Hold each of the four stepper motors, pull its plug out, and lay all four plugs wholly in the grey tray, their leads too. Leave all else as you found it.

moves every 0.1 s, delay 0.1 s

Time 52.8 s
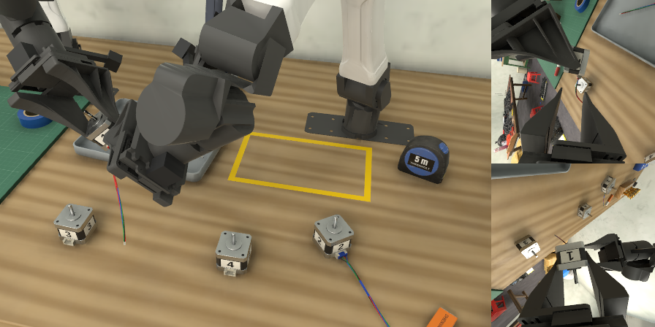C540 R453595377552557436576436505041 L458591369420557517559580512038

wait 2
L496506500499499500500
L494507503498499501500
L492509506
L490513509498499501500
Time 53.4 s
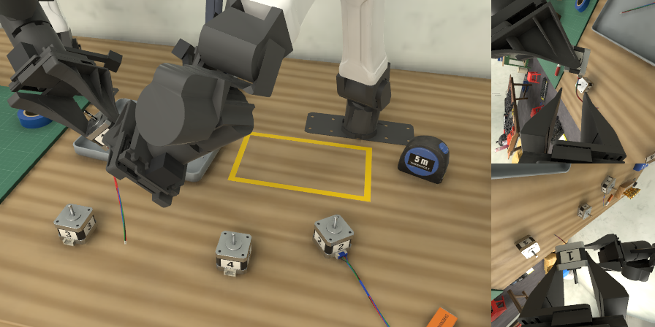C540 R453595377552557436576436505041 L458591369419557516559580512038

L489518511500499500500
L489519508500499499500
L490517505500499499500
L492515502500499498500
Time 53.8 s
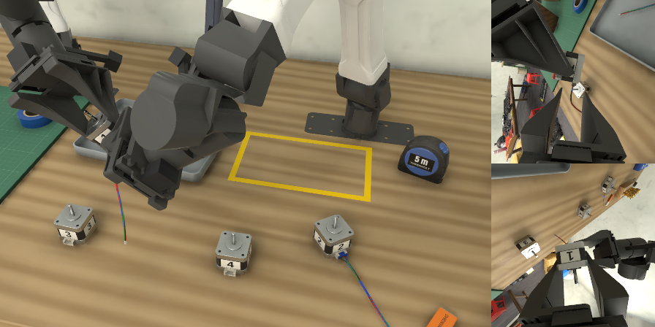C540 R453595377552557436576436505041 L456595372419557517559580512038

L494513501501499498500
hold
hold
hold
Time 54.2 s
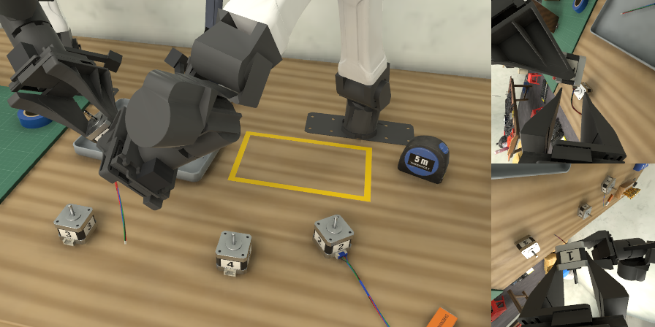C540 R453595377552557436576436505041 L454596372419556517558580511038

hold
hold
L498511501501499498462
hold
hold
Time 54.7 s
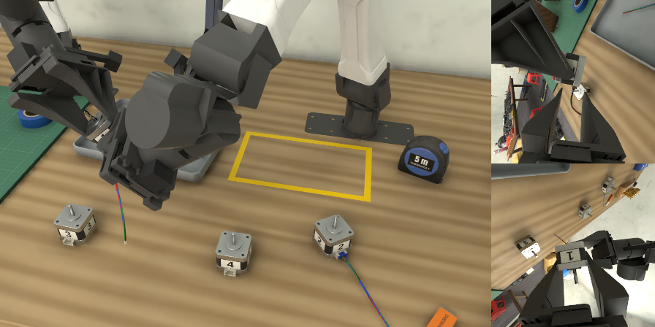C540 R453595377552557436576436505041 L454596372419556517558580512026

L498512501
L499512501
hold
hold
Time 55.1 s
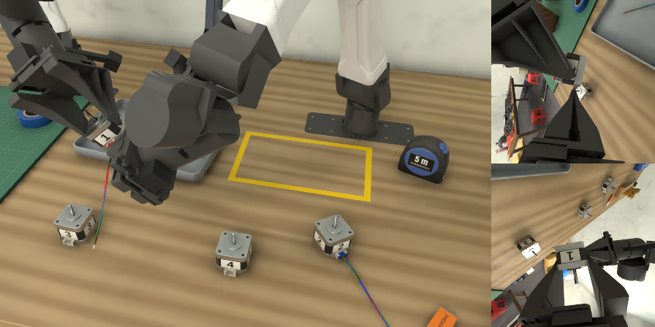C540 R453595377552557436576436505041 L454596372419556517558581511001

hold
hold
hold
hold
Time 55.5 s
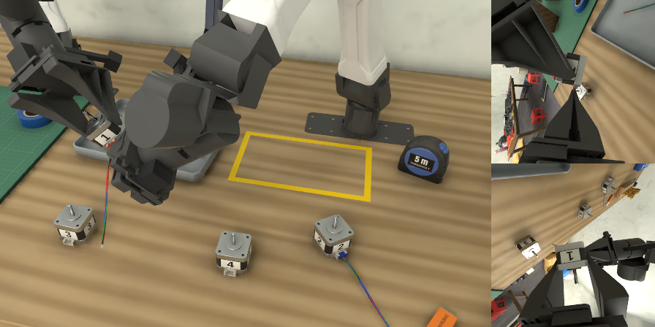C540 R453595377552557436576436505041 L454596372419556517558581511001

hold
R506486505499497496500 L499501488496496499500
R509484511501495496500 L499492475491493501500
R512483518504492495500 L500487464487490501500
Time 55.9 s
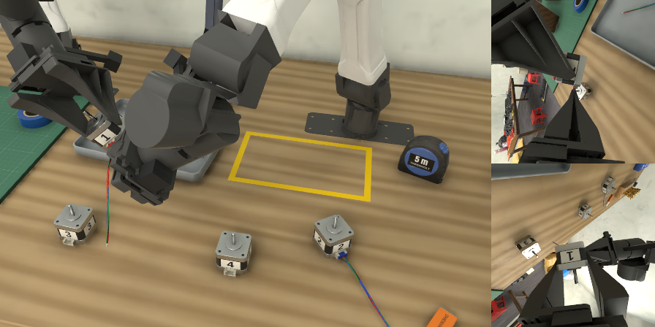C540 R453595377552557436577436505041 L454596372419556517558581511001

R514483526507491495500 L501484454484488501500
R515485533510489494500 L501481446481485501500
R516487540513488494500 L503479437478483501500
R517490545515487493500 L504479431476481501500
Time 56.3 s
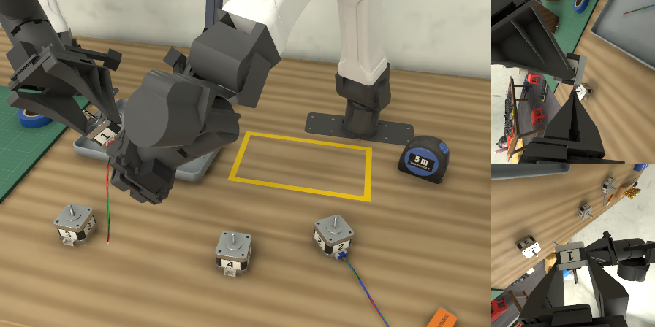C540 R453594377552558437577436505041 L454595371419556516558580512001

R518493550517486493500 L505480427475479501500
R519494549517486492500 L505480427475479501500
L502480450
R509486515
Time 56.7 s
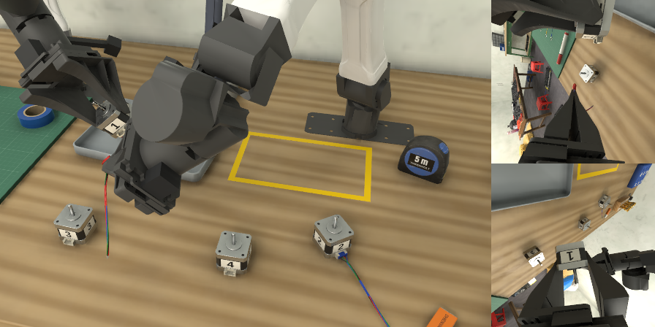C540 R455596386557564449576435502041 L456593358419558498558581509001

hold
hold
hold
hold
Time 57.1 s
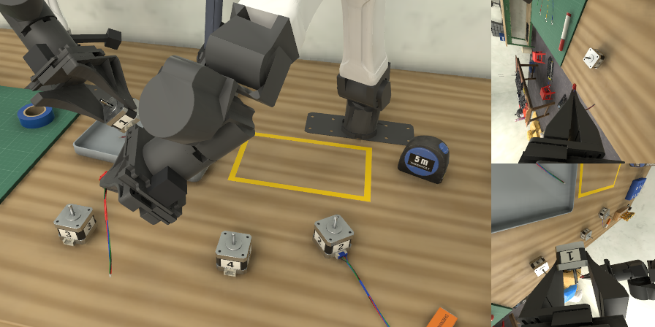C540 R456597391559567455575434500041 L456593354419559491558581507001

hold
hold
hold
hold
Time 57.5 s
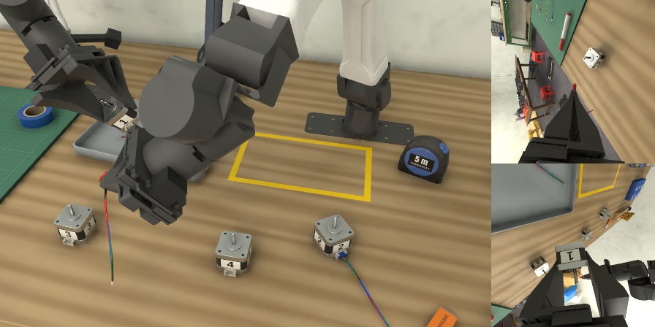C540 R456597391559567455575434500041 L456593353419559491558581507001

hold
hold
R509486482488498503500 L512491505493508501500
R513492466481497511500 L528496516490517501500
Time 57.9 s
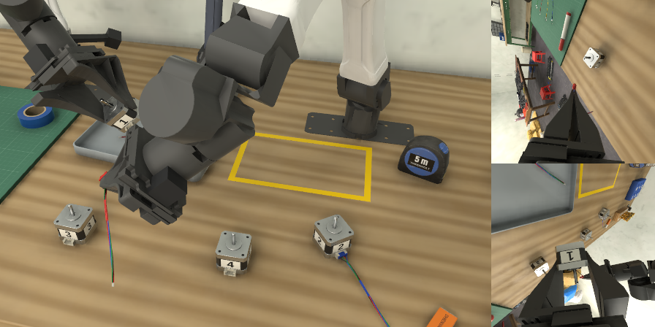C540 R456597391559567455575434500041 L456593353419559491558581507001

R520498452473494521500 L547497528483527500500
R526503439466492529500 L565496539478536501500
R532505431460491533500 L579495547473542501500
R537505429458490535500 L585494553469546502500
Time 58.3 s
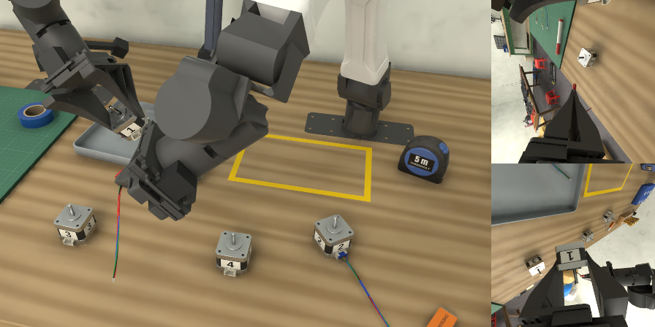C540 R459600387553570453582444509041 L463593356419559495559580492001

R539507432459490532500 L586492554467549503500
R539512437462490528500 L587491554466550503500
R531523450469492522500 L586488552465550503500
R521534464476494517500 L586486549464549503500
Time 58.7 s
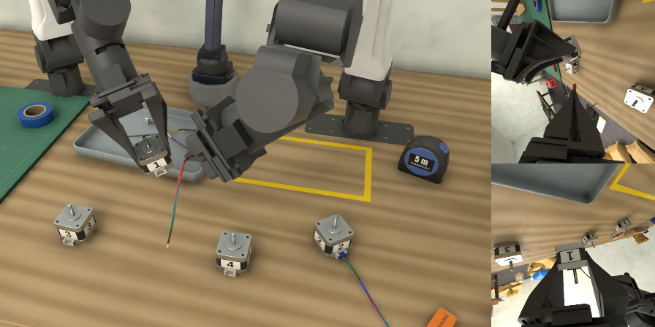C540 R470610375538570440592479533041 L487591366421560508548570448001

R514535475483496511500 L586489549466548501500
R508532482488497506500 L584492547468546500500
R504526489492499503500 L572495538472540499500
R503517491494499501500 L558499529475532499500
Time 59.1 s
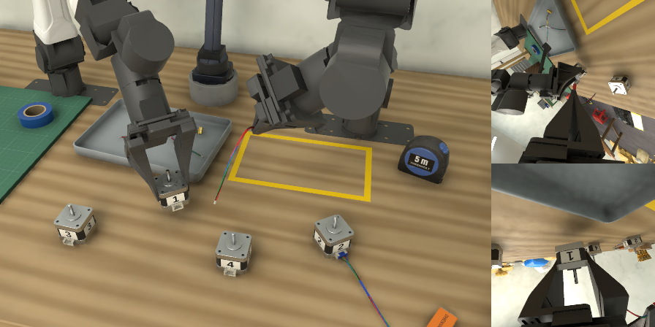C540 R473620370533568435592494539041 L506589374425564516528553420001

R504506491 L541502520483522498500
R506499490494500499500 L527503515490513498500
R504499492495500499500
hold
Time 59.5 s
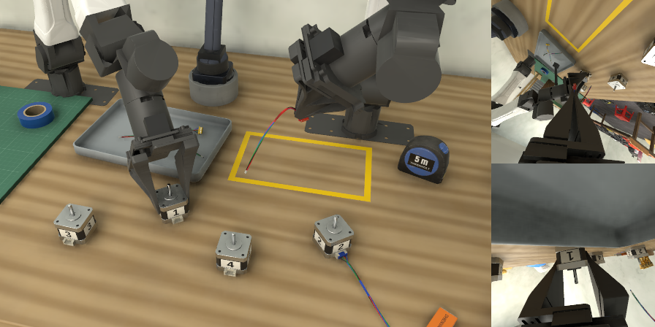C540 R473625370532568434592496540041 L519588380429568520509537408001

hold
hold
hold
hold
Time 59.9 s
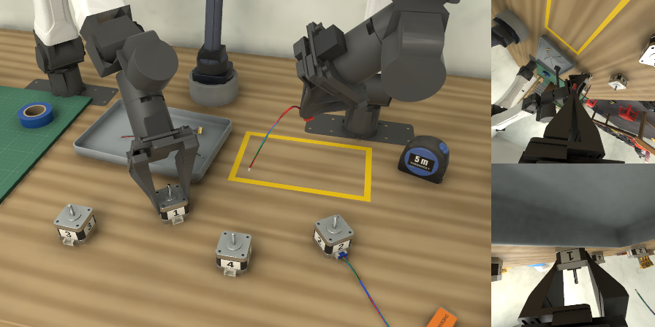C540 R473625370532568434592496540041 L520588381430568521506535407001

hold
R500500500500500500500
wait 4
R500500500
hold
hold
hold
R500500500500500500526
hold
hold
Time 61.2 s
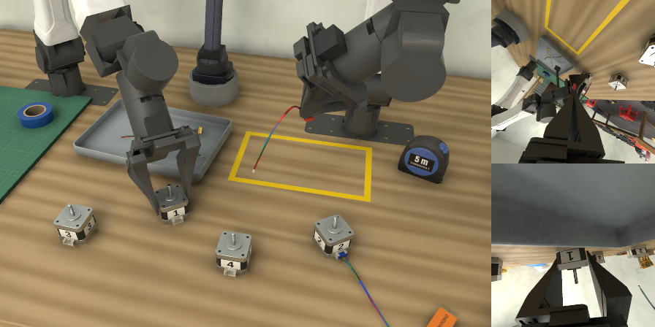C540 R473625370531568434592496540057 L520588381430568521506535407001

hold
R500497501499500500500
R498486506500501500500
R496474512504502499500
R493458521509503495500
R492442527515504490500 L501502504499500498500
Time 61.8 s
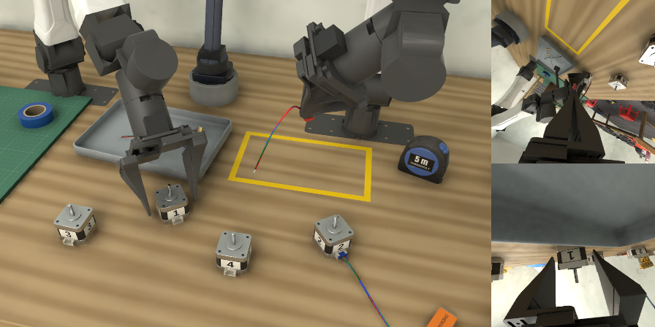C540 R472624371531569435592496539067 L520588381430568521506535407001

R495429527521507481500 L489504506497500498500
R497428524527510473500 L474506511494500498500
R495443519535514468500 L455507520489502498500
R493462516542516465500 L437506530486505499500
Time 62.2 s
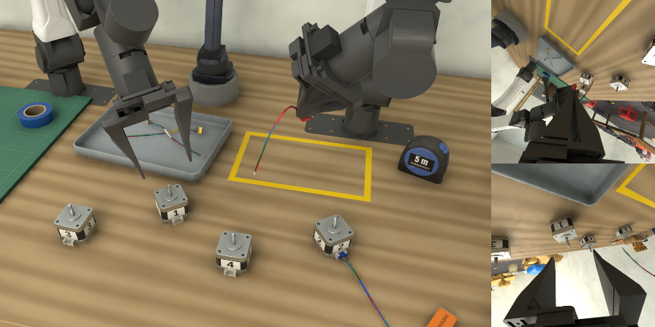C540 R471607374538571441592479534067 L517589383431569521505534406001

R494475514546517462500 L424505538483507500500
R495479512547518460500 L416505543483508500500
R497479507547518459500 L413510546483509500500
R497477503546518459500 L411513547484509500500
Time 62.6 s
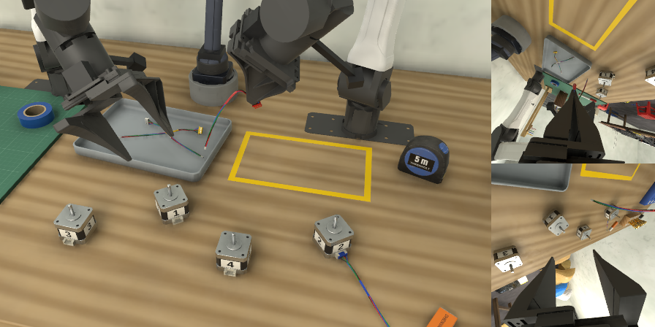C540 R467599374551574456584446508067 L498591396435572523489522403001

R496474500544517459500 L410509546483510502500
R495473498540517461500 L412510544483510504500
R495480497535515466500 L424524540485510503500
R495488498529512472500 L439535532487509503500
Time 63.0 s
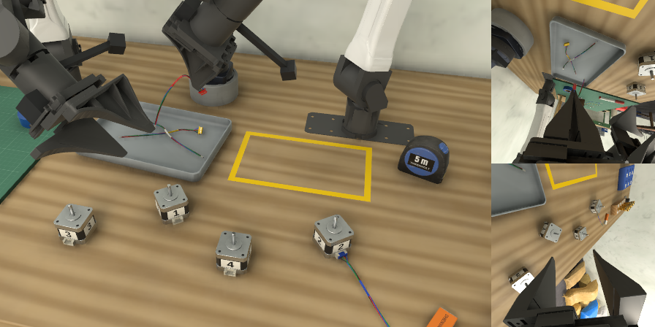C540 R463595372567568470562426473067 L477595413440576526472511404001

R497494498521508480500 L458546521488508505500
R498499499514505487500 L476555511491506504500
L494562503494504502500
L505560499497502499500
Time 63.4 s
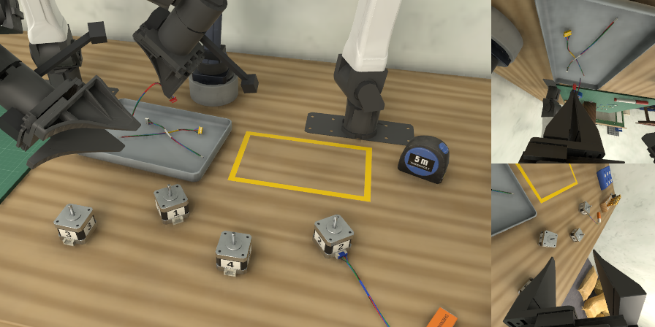C540 R461592372576560476546424455067 L466605421441576525463502407001

L507546499499502499500
L505530500500502501500
L502518500500502502500
L501512500500502501500
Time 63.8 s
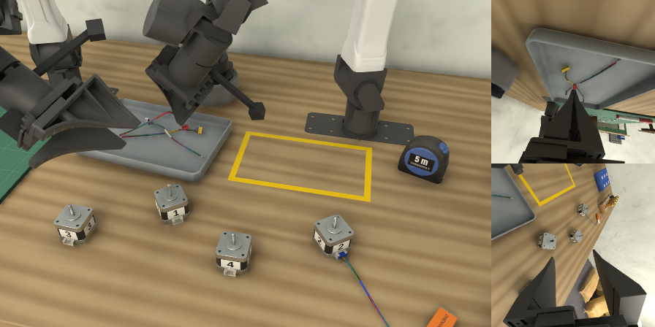C540 R462591372577559476545423454067 L469618421444579525462503407001

L501509500
L501507500501501500500
hold
L502507500
L502507500501501499540
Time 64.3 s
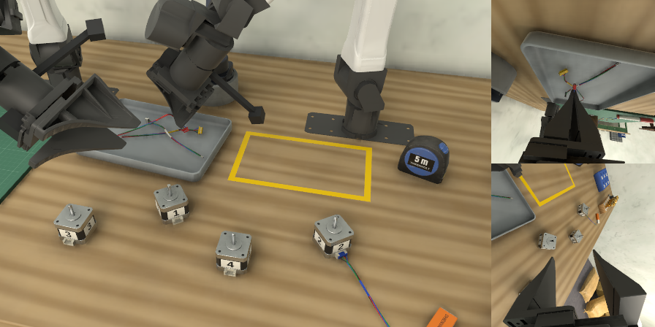C540 R462591372577559476545423454067 L469619421443578525462502408001

L503507500501501499540
L502507501501501499540
L502507501501501499530
hold
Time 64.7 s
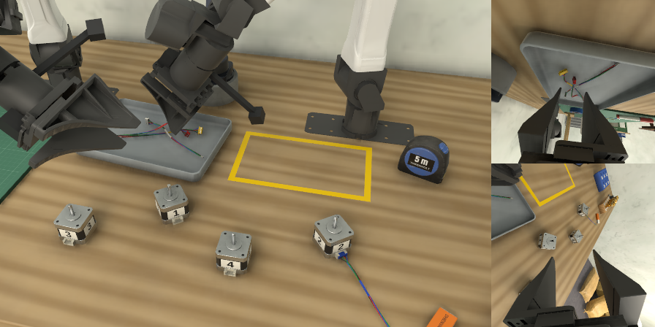C540 R462591372577559476545423454067 L469619421443578525462502408052

hold
L504503499501499499500
L508490492500492499500
L514476484499484498500
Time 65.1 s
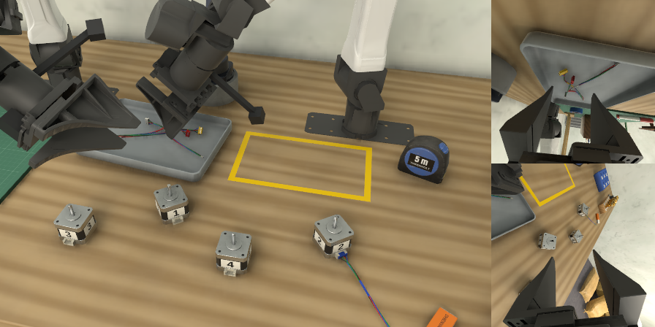C540 R462591372577559476545423454067 L469619421443578525462502408068

L521462475498474499500
L528454466498464500500
L535460459497455500500
L540473454498448500500
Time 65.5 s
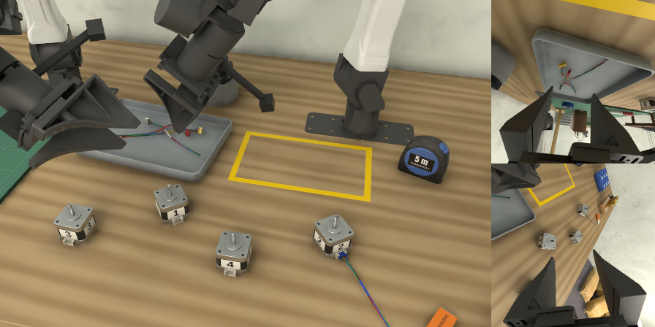C540 R462591372577559476545423454067 L474610415438577512481500402068

L542485451498443501500
L545497450498440502500
L552507451499438500500
L555509452499437500500
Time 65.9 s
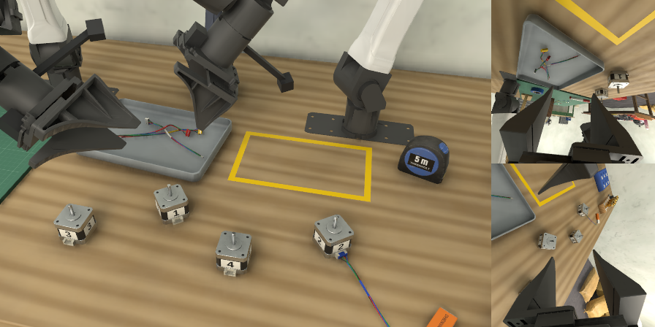C540 R462591372577559476545423454067 L482605405436575486520498402068

L555507452498437501500
L554505453497437502500
L554505454497437502500
L552504454497438503500
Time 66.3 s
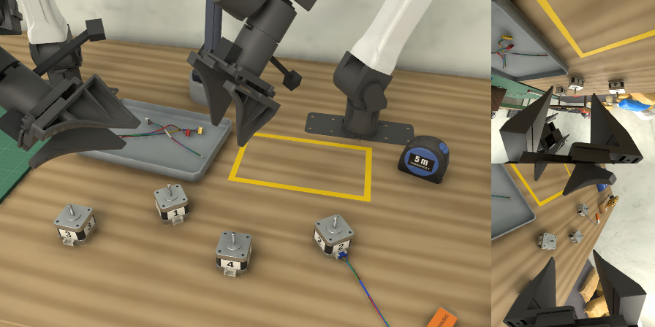C540 R462591372577559476545423454067 L494606394449574456564498424068

L549502453496438503500
L546500452496439503500
L545501453496440503500
L544501454496443503500
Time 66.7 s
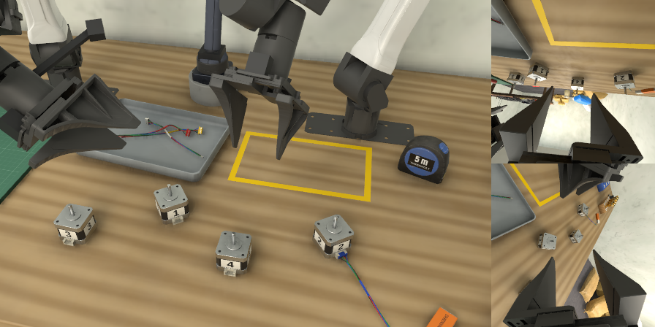C540 R462591372577559476545423454067 L505606382475572435593500464068

L542499454495447504500
L540499454493451505500
L538501453493456506500
L536504455493461505500
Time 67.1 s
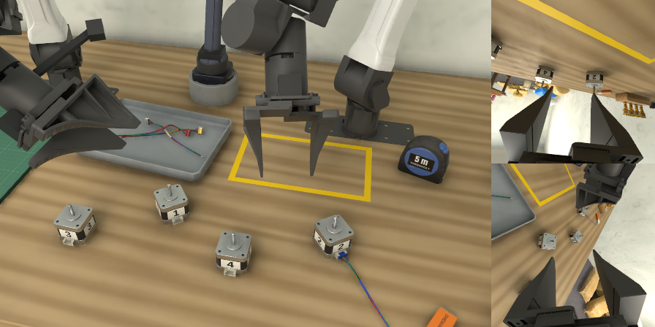C540 R462592372577559476544423454067 L516608371505571430600501508068

L532504459494468504500
L526503464495474504500
L517499472495482503500
L509496479
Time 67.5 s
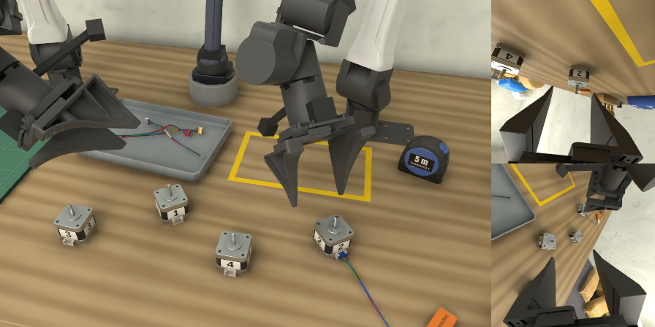C540 R462592372577559476544423454067 L526612363525570433593502536068

hold
hold
hold
hold
L501504491498499500500
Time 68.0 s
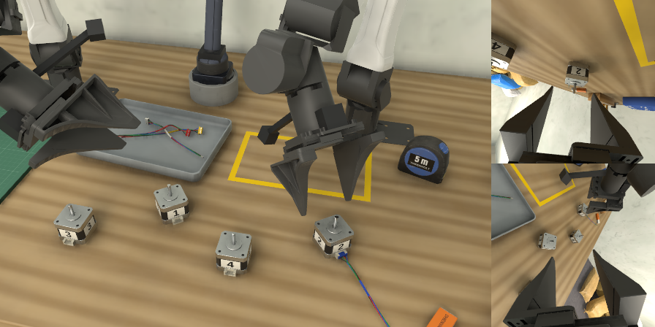C540 R462592372577559476544423454067 L528612361527570434591503541068

L503513489498500499500
L504522486499501499500
L506530486499502500500
L508535489500502499500
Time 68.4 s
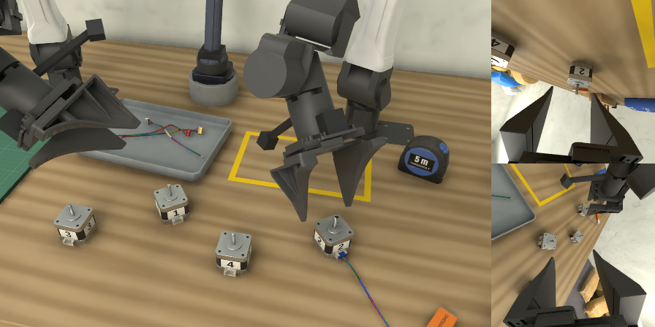C540 R462592372577559476544423454067 L528614358528569433591504541068

L507534491501501500500
L504528492501501500500
L501521494
L501516496501501501500
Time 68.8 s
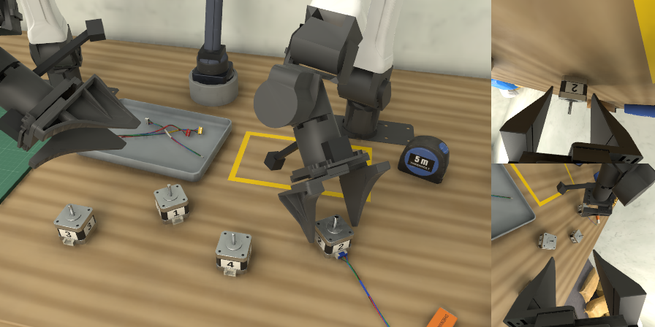C540 R462592372577559476544423454067 L531622357529569434591501542068

L502512499501501500500
hold
hold
hold
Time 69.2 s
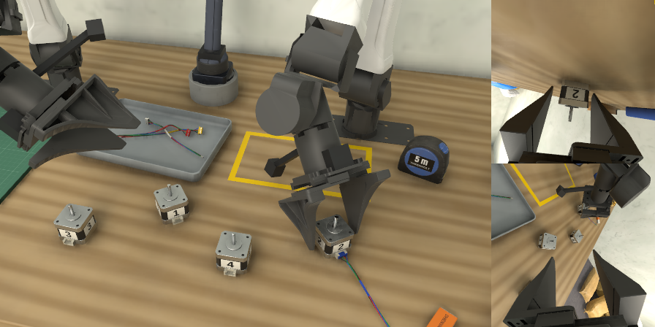C540 R462592372577559476544423454067 L531624356529569433591502542068

hold
R500506500502500499470 L502507503502501500460
L502507503502501500460
L502507503502501500460
L501507503502500500460
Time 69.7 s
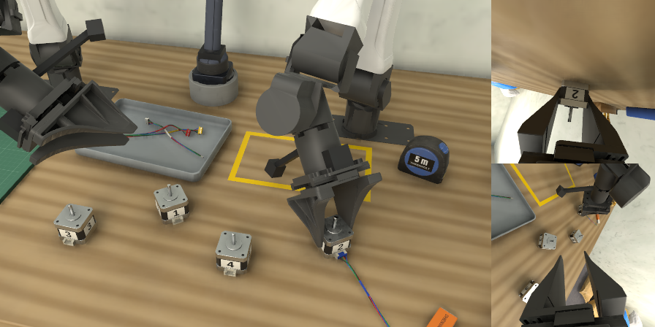C540 R462592372577559476545423454037 L531624355529569433591502541041

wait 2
R503504499 L498497502502502501500
R508500497502498499500 L491479501500505503500
R513499494503497499500 L482462502500510507500
R518498490503496499500 L472446505501516511500
R522497486502495499500 L457432505499523517500
R525497485501495500500 L440426505497531524500
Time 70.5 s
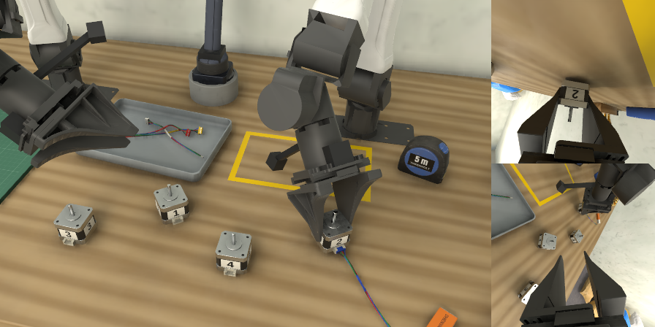C540 R463592371577559478545424454037 L530621357525571434593502538042

R525500485501496501500 L426429511497539530500
R524503484501497501500 L417437518497546533500
R522505484500498501500 L414443522497550535500
R520506483499499501500 L414445525497552536500
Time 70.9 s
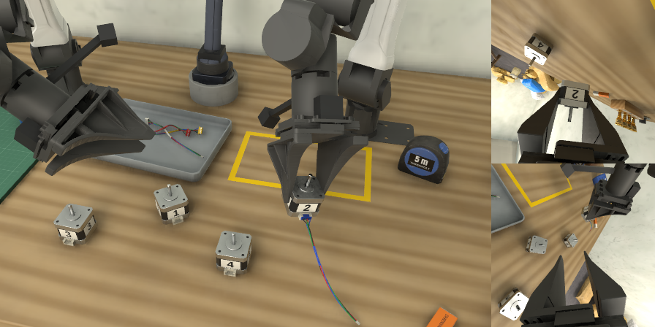C540 R469591367579559481547423457037 L516605358494571430596523515042

R517506484498500501500 L415446524496552537500
R514506486 L417447522496550537500
R511506488 L423450519495545535500
R509506490498501501500 L432455515495539530500
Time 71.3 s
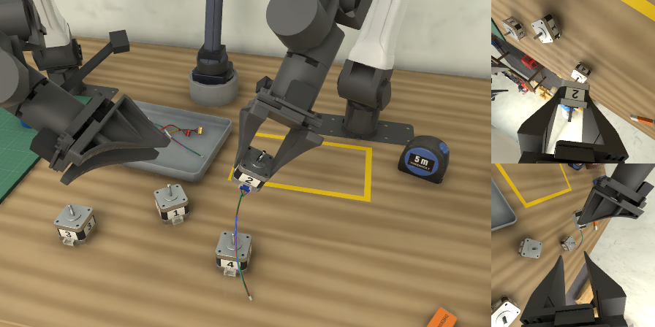C540 R474592365579559482548423458037 L499599366452568444587546481042

R507506492 L446463510496530524500
R505505493499501501500 L461469505
R504505493 L473472500
hold
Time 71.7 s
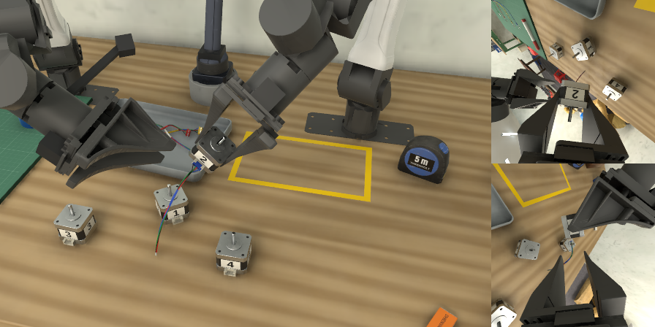C540 R475593364579559482548423459037 L486595371428558463569561462042

L484474494493506509500
hold
hold
hold
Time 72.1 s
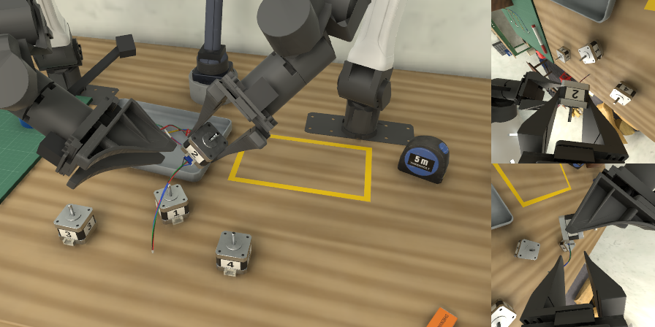C540 R475593364579559482549423459037 L484594372424556466565563459042

hold
hold
hold
hold
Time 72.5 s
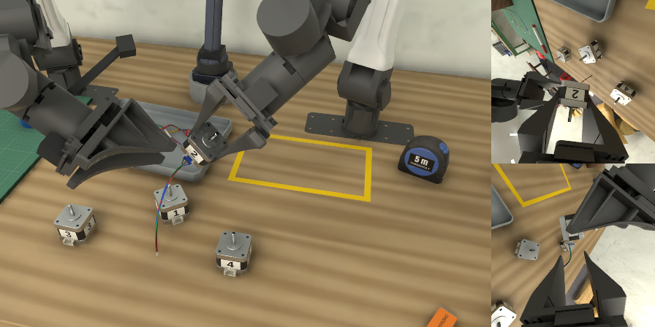C540 R475593364579559482549423459037 L484594372424556466565563458042

hold
R505509496502501501500
R507515498503502501500
R511520499505502501500
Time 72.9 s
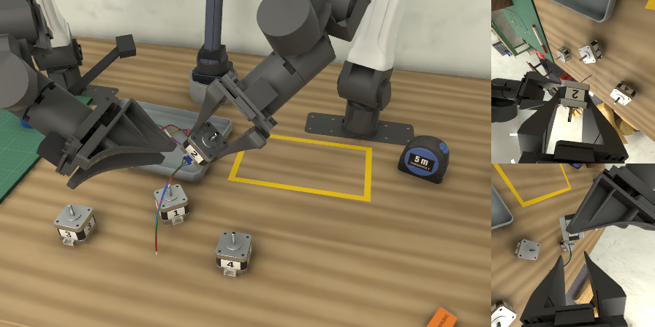C540 R475593364579559482549423459037 L484594372424556466565563458042

R514523500505502501500
R515524500505502501500
R514525499
R511523498
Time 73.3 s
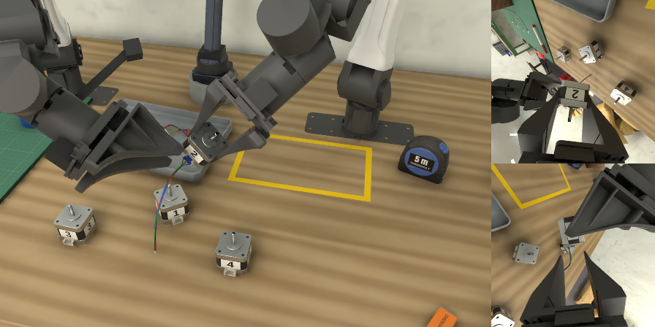C540 R478595364579559483548423457037 L484594372424556466565563458042

R509518496503501501500
R506515496
hold
hold
